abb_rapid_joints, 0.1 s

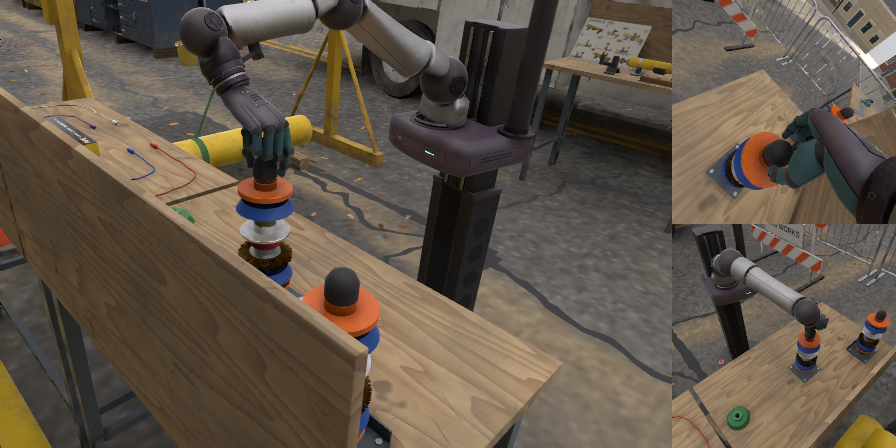R joints 6 61 38 41 4 92 -99, 633 173 297, -1 0 -100, -45 89 0, 31, tips 16 14 124, 16 78 125, 7 43 74, -10 40 66, -21 39 59. Torso joints 804. Base. Camera 1011 939 653, -50 -72 -48, -84 54 6
MoveAbsJ [5.7,60.5,38.0,40.6,4.2,92.0,-99.3], vmax, fine, tool0;
g_MoveTo 31.2;
Set_thumb [15.5,14.3,124.2];
Set_index [15.6,77.7,125.1];
Set_middle [6.6,43.3,73.8];
Set_ring [-9.6,39.8,66.1];
Set_little [-20.9,38.7,59.4];
Set_torso [803.5];
Set_base [0.0,0.0,0.0];

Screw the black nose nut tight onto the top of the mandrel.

MoveAbsJ [7.4,58.5,37.6,44.7,5.7,86.8,-95.1], vmax, fine, tool0;
g_MoveTo 25.9;
Set_thumb [14.5,18.2,124.2];
Set_index [14.6,74.0,125.1];
Set_middle [6.6,43.3,73.9];
Set_ring [-9.6,40.8,65.6];
Set_little [-20.9,39.6,58.9];
Set_base [-0.2,-0.1,0.0];
